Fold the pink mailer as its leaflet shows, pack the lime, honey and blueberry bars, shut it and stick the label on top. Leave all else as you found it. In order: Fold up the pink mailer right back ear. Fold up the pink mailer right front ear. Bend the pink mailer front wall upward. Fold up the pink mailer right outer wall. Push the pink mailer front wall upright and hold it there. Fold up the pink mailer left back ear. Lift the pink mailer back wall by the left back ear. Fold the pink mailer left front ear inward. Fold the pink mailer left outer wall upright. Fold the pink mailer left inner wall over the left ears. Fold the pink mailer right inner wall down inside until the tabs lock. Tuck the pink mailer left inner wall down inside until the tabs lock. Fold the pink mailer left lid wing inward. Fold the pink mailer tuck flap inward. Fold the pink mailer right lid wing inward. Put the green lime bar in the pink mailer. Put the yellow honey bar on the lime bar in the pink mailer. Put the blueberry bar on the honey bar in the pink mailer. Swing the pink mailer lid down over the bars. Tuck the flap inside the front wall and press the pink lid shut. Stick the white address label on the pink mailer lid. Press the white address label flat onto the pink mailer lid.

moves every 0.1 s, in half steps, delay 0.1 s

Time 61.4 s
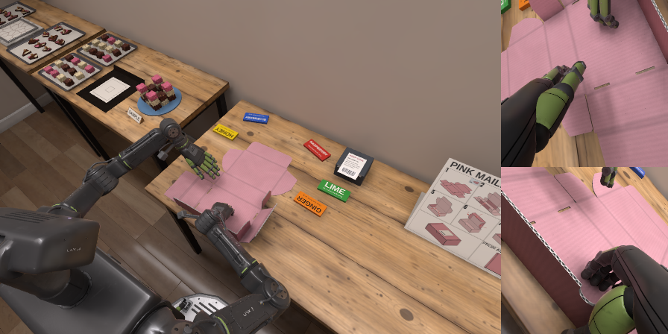C553 R450755376495600496523505597067t515502624i520585624m503583623r487582621l472584609e496712296 L420737428471595509409469528029t556396574i527357597m504346602r482355597l460377585e356694389

B503501500
hold
R501538485 L500500500
hold
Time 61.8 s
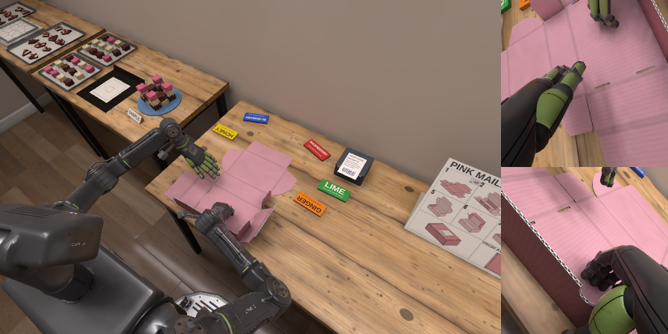C553 R450755377495600496523505597066t515502624i520584624m503583623r487582621l472584609e497712297 L420737428471595509409469528029t556396574i527357597m504346602r482355597l460377585e355694390

hold
L477516529515502501500
L451532556528506502500
L439540566532508502500
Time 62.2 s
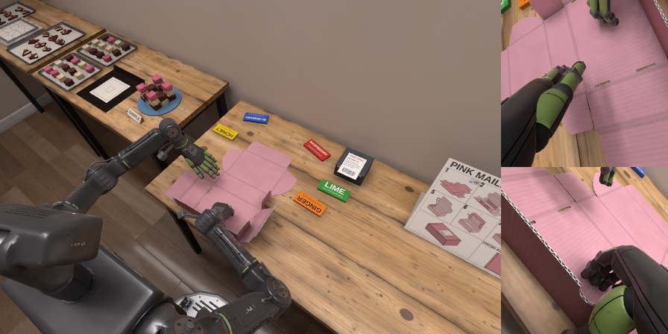C553 R450755376495600496523505597067t515502624i520585624m504583623r487582621l472584609e497712297 L418738430471595514409468527029t556396574i527357597m504346602r482355597l460377585e353694390

L442540565534508503500
R502538487486498502500 L442538565534506503500
L446538561532506502500
L469538536520504501500
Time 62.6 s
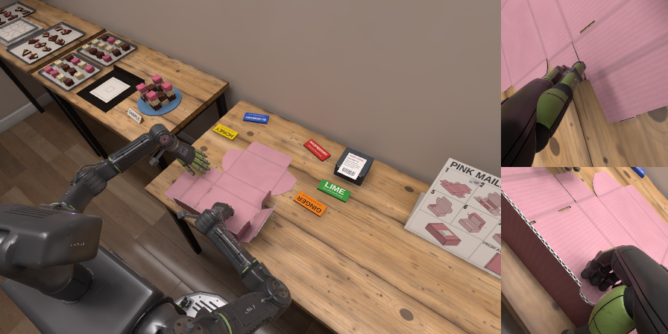C553 R450755376495600496523505597067t515502624i520585624m503583623r487582621l472584609e497712297 L405746445470587538411460523029t556396574i527357597m504346602r482355597l460377585e344695387

L493538510
L518524491
L529514481m501501501
L525512485
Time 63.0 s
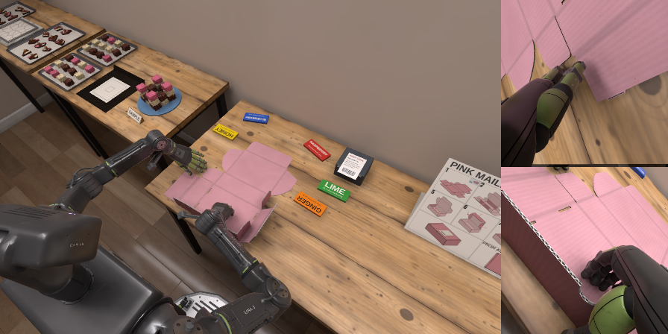C553 R450755376495600496523505597068t515502624i520586624m503584623r487582621l472584609e497712297 L402752450472584546411459520030t556396574i525356596m503346601r482355597l460377585e341697385

R501538489 L515512492m503499499
Lm504498497
Li502499499m504497497
L509514495497500505500i502498499m505496496
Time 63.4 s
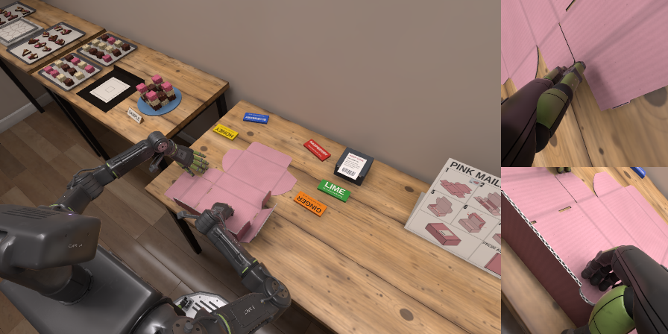C553 R450755376496600496523505597068t515502624i520586624m503584623r487582621l472584609e497712297 L404752448473584546410460520027t556396574i526358598m502350605r482355597l460377585e342698385

L503520499489500495500m505497497
L496528500480498482500i501498498m505495494
L496532498476496475500m505495494
L499532497477498473500i501498497m505495494
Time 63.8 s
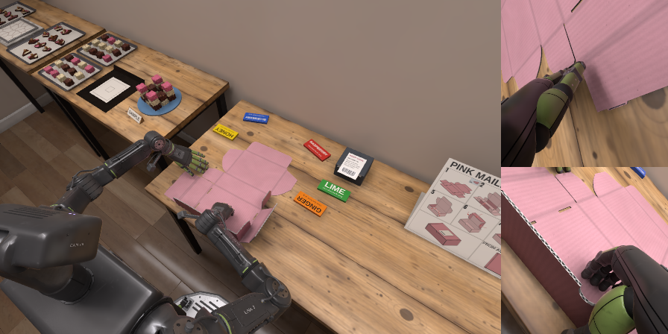C553 R450755376495600496523505597067t515502624i520585624m503583623r487582621l472584609e497712297 L403755449482591538406473521027t556396574i527358599m503349604r482355597l460377585e341698384

L502532496475500473500i501497496m505495495
L503530495477502473500m505495494
L507510495485502484500m506494493
L510490494i501498496
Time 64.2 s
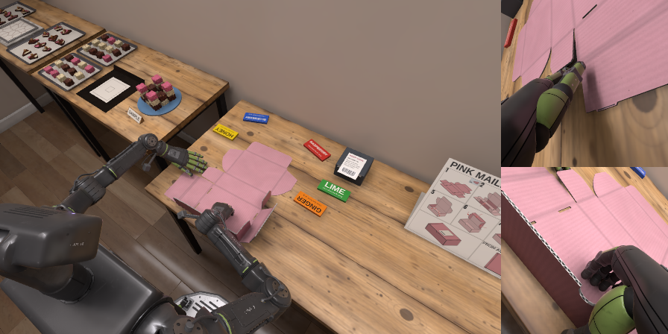C553 R450755376495600496523505597067t515502624i520585624m503583623r487582621l472584609e497712297 L402761448501597523403496522029t556396574i527357598m506346602r482355597l460377585e342701383

L508476497i501499498m502497495
L508474497i500500499m501499499
L509476495i499500500m500500499
L509478495m499500500
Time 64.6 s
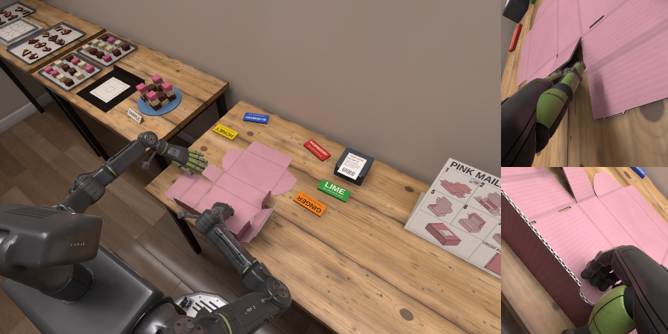C553 R450755376495600496523505597067t515502624i520585624m503583623r487582621l472584609e497712297 L404757447501598522403496522029t556396574i527359600m509345601r482355597l460377585e342700383

L509482495i500499499m499498497
L508484497m498498496
L507490499i500499498m497497495
Lm497498497
